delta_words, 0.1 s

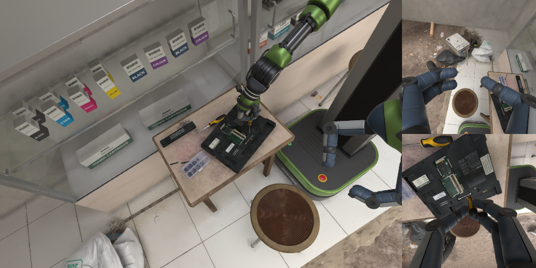R 53 795 483, 3 100 3, 87 -4 49, 0, tips 0 -8 145, 12 14 146, -12 6 146. L 148 373 96, -65 64 -40, -52 -1 85, 38, tips 0 28 129, 12 -27 130, -12 -27 130. Camera 1608, -16 87 46, 98 18 0

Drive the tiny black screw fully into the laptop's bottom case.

R right 2 down 1 near 1 close 1t500507497i500490497m500499500 L right 0 close 1t500500500i500500500m500500500
